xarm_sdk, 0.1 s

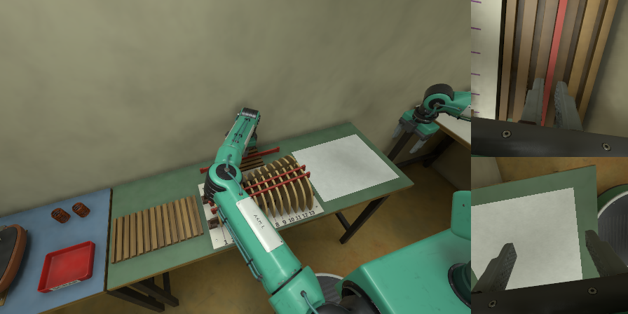R 493 -412 980, 0 0 -100, -100 1 0, 82. L 770 172 859, -1 13 -99, 100 -2 -1, 14. Base. Camera 106 392 1646, 63 -17 -76, -31 -95 -5
right.set_servo_cartesian([492.9, -411.7, 980.3, 179.8, 0.0, -90.6])
right.set_gripper_position(634)
left.set_servo_cartesian([769.8, 172.4, 859.2, -179.4, -7.4, 88.9])
left.set_gripper_position(110)
base.move(0.0, 0.0, 0.0)

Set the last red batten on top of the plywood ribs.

right.set_servo_cartesian([493.1, -411.7, 980.1, 179.8, 0.0, -90.6])
left.set_servo_cartesian([769.7, 173.0, 852.3, -179.8, -7.7, 89.5])
base.move(0.1, 0.1, 0.0)
